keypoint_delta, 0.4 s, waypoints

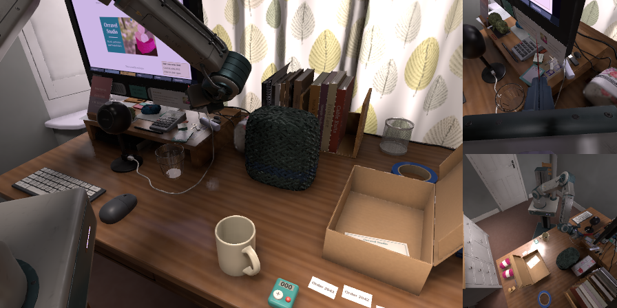R -98 300 762, -40 57 72, 88 0 48, 0. Camera 524, -2 52 86, 100 4 0

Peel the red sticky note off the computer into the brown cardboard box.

R512492485506508498507507498
